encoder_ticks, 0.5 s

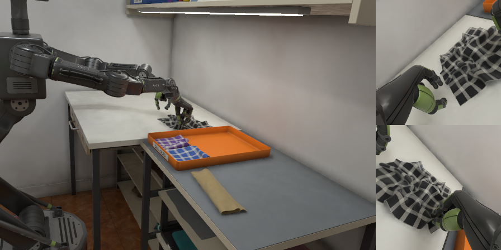R joints 76 14 -81 43 61 -48 23, 715 -121 840, 2 -2 -100, 98 21 2, 0, tips 15 38 126, 25 47 125, 3 47 126, -10 43 56, -22 42 51. L joints 71 13 -68 55 41 -64 43, 691 95 861, 0 1 -100, -100 0 0, 30, tips 15 -24 125, 23 -69 126, 6 -70 126, -10 -40 66, -22 -39 60. Torso joints 386. Base. Camera 68 -1512 1318, 42 86 -30, 91 -42 7
2911,2208,1132,2540,2742,1499,2310,0,15,38,126,25,47,125,3,47,126,-10,43,56,-22,42,51,2859,2198,1274,2675,2509,1316,2532,30,15,-24,125,23,-69,126,6,-70,126,-10,-40,66,-22,-39,60,386,0,0,2048

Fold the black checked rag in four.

2926,2269,1127,2573,2832,1503,2196,0,17,63,116,21,39,121,5,37,120,-10,43,55,-22,42,51,2865,2113,1266,2561,2492,1358,2529,31,15,-24,125,23,-70,126,6,-70,126,-10,-40,66,-21,-39,60,386,0,0,2048
